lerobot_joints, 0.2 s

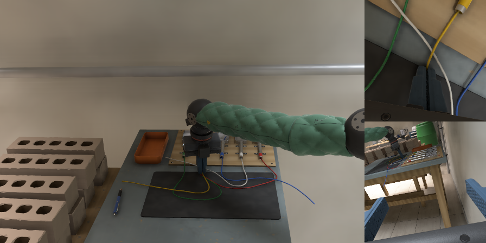R joints -26 13 -11 121 88 -41 100, 474 -50 931, 56 83 -7, 83 -56 -3, 110. L joints 21 48 -14 66 56 -76 146, 754 738 837, 16 -8 -98, -40 -92 0, 1. Torso joints 902. Camera -309 1452 1544, 79 -48 -39, -54 -84 -5
{"right_j1.pos": -25.9, "right_j2.pos": 13.2, "right_j3.pos": -10.9, "right_j4.pos": 120.8, "right_j5.pos": 87.8, "right_j6.pos": -40.6, "right_j7.pos": 100.0, "right_grip.pos": 100, "left_j1.pos": 20.5, "left_j2.pos": 48.2, "left_j3.pos": -13.6, "left_j4.pos": 65.6, "left_j5.pos": 55.8, "left_j6.pos": -75.5, "left_j7.pos": 146.1, "left_grip.pos": 1, "t1.pos": 901.7}

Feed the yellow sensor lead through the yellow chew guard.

{"right_j1.pos": -25.9, "right_j2.pos": 13.2, "right_j3.pos": -10.9, "right_j4.pos": 120.8, "right_j5.pos": 87.8, "right_j6.pos": -40.6, "right_j7.pos": 100.0, "right_grip.pos": 100, "left_j1.pos": 21.8, "left_j2.pos": 47.9, "left_j3.pos": -14.3, "left_j4.pos": 65.3, "left_j5.pos": 55.3, "left_j6.pos": -76.0, "left_j7.pos": 145.1, "left_grip.pos": 0, "t1.pos": 901.7}
